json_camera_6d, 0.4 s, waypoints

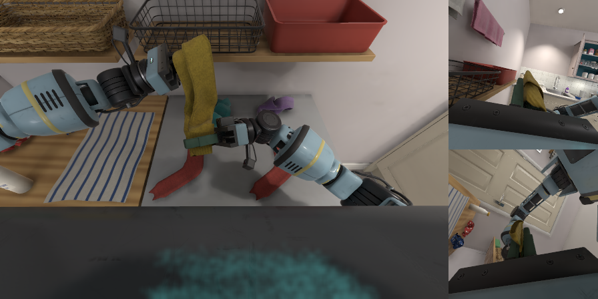R -78 -14 392, -90 22 -38, 41 8 -91, 4. L -47 -213 370, 93 -35 -14, 22 80 -55, 3. Base. Head 0 56. Camera 575, 0 -56 -83
{"right": {"position": [-0.078, -0.014, 0.392], "rotation": [0.168, 0.972, 0.164, 0.407, 0.083, -0.910], "gripper": 0.004}, "left": {"position": [-0.047, -0.213, 0.370], "rotation": [-0.307, -0.482, -0.821, 0.216, 0.805, -0.553], "gripper": 0.003}, "base": [0.000, 0.000, 0.000], "head": [-0.002, 0.975]}

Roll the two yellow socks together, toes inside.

{"right": {"position": [-0.071, -0.020, 0.381], "rotation": [0.252, 0.968, -0.019, 0.300, -0.097, -0.949], "gripper": 0.000}, "left": {"position": [-0.046, -0.207, 0.388], "rotation": [-0.237, -0.500, -0.833, 0.247, 0.798, -0.549], "gripper": 0.006}, "base": [0.000, 0.000, 0.000], "head": [-0.003, 0.972]}
